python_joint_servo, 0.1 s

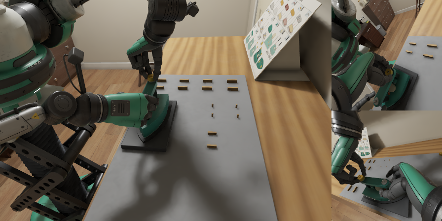R joints 96 72 -100 134 45 -24 108, 447 -46 122, 0 82 -58, 100 0 0, 29, tips 15 17 125, 15 76 125, 6 44 74, -10 41 66, -21 39 60. L joints 119 11 -110 74 129 -115 -155, 447 60 146, 0 0 -100, 81 -58 0, 17, tips 16 -31 124, 23 -63 125, 6 -63 125, -10 -43 56, -22 -42 51. Torso joints 227. Base. Camera 615 -492 442, -19 78 -60, 98 18 -9
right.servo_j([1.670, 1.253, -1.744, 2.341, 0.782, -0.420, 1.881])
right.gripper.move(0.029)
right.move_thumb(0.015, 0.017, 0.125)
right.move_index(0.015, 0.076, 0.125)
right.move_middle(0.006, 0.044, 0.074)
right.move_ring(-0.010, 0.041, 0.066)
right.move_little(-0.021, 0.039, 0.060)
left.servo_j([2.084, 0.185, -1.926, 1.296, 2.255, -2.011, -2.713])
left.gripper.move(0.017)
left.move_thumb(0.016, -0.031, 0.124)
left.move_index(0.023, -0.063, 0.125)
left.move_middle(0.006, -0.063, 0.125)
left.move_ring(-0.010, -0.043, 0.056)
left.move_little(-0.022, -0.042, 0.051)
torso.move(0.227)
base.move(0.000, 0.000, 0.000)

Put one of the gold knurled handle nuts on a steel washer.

right.servo_j([1.671, 1.254, -1.745, 2.340, 0.785, -0.419, 1.879])
right.gripper.move(0.024)
right.move_thumb(0.014, 0.022, 0.124)
right.move_index(0.015, 0.070, 0.125)
right.move_middle(0.007, 0.044, 0.074)
right.move_little(-0.021, 0.039, 0.059)
left.servo_j([2.083, 0.184, -1.927, 1.296, 2.253, -2.009, -2.713])
left.gripper.move(0.002)
left.move_thumb(0.015, -0.038, 0.122)
left.move_index(0.023, -0.058, 0.124)
left.move_middle(0.006, -0.060, 0.124)
left.move_ring(-0.011, -0.044, 0.055)
left.move_little(-0.021, -0.042, 0.051)
